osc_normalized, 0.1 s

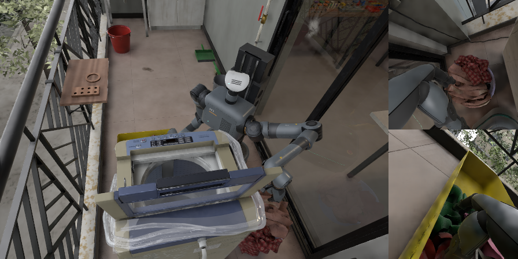R 199 -467 31, 1 0 -100, 73 -68 1, 96, tips 17 -13 122, 29 105 124, 6 107 124, -18 107 121. L 325 450 702, -28 -51 -81, -2 -84 54, 90, tips 17 8 123, 28 -97 126, 6 -101 125, -17 -101 121. Base. Camera 999 416 1770, -52 -36 -77, -65 76 9

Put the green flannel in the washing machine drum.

[0.000, 0.000, 0.000, 0.000, 0.000, 0.000, -1.00, 0.003, 0.031, 0.006, -0.001, 0.007, -0.002, 0.000, -0.027, 0.002, 0.005, -0.022, 0.006, 0.000, 0.000, 0.000, 0.000, 0.000, 0.000, -0.88, 0.000, 0.000, 0.000, 0.000, 0.000, 0.000, 0.000, 0.000, 0.000, 0.000, 0.000, 0.000, 0.000, 0.000, 0.000]
